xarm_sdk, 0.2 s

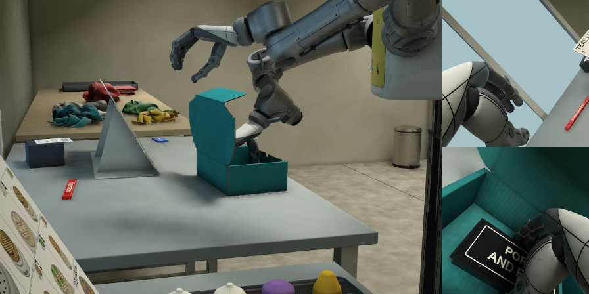R 514 132 810, 0 0 -100, 90 44 0, 93, tips 10 -4 134, 25 105 136, 7 106 136, -11 106 132. L 622 383 1111, 56 0 -83, -81 21 -55, 34, tips 14 -26 134, 25 -76 135, 6 -76 136, -12 -76 131. Base. Camera 416 1770 1182, 9 -98 -18, -100 -9 0
right.set_servo_cartesian([514.1, 131.9, 810.3, 179.8, 0.1, 116.1])
right.set_gripper_position(764)
right.move_thumb(9.7, -3.8, 133.8)
right.move_index(24.7, 105.5, 135.7)
right.move_middle(6.9, 105.7, 135.6)
right.move_ring(-11.3, 105.8, 131.6)
left.set_servo_cartesian([622.5, 383.3, 1111.0, -146.4, 6.8, -100.0])
left.set_gripper_position(279)
left.move_thumb(14.5, -25.8, 134.3)
left.move_index(25.1, -76.1, 135.1)
left.move_middle(6.5, -76.0, 135.5)
left.move_ring(-11.6, -76.1, 130.9)
base.move(0.0, 0.0, 0.0)

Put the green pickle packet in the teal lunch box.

right.set_servo_cartesian([508.0, 128.0, 841.5, 179.9, 0.1, 115.9])
right.set_gripper_position(767)
right.move_thumb(9.3, -3.7, 133.8)
right.move_index(24.6, 105.5, 135.7)
right.move_middle(6.8, 106.2, 135.6)
right.move_ring(-11.3, 105.7, 131.7)
left.set_servo_cartesian([622.3, 383.2, 1111.2, -146.4, 6.8, -100.0])
left.set_gripper_position(280)
left.move_thumb(14.0, -25.7, 134.3)
left.move_middle(6.4, -75.6, 135.5)
base.move(0.0, -0.1, 0.0)
